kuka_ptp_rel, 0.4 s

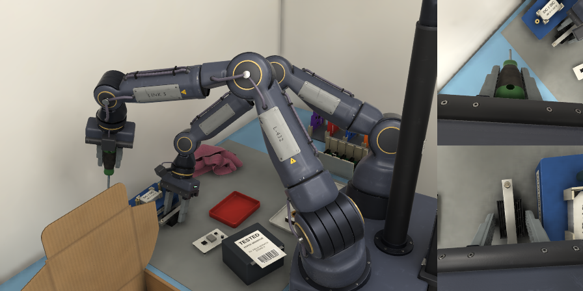R joints -16 71 6 66 -7 41 117, 573 89 18, 3 38 -93, 100 -9 0, 47. L joints -35 51 -70 66 38 68 100, 629 245 275, 29 -3 -96, -78 -58 -22, 32. Torso joints 579. Base. Camera -202 952 939, 49 -70 -52, -83 -55 -5

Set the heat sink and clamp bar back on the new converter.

R: PTP_REL {A1 -0.07, A2 0.08, A3 0.01, A4 -0.14, A5 -0.17, A6 0.20, A7 -0.31}
R: GRIP(7.0)
L: GRIP(0.1)
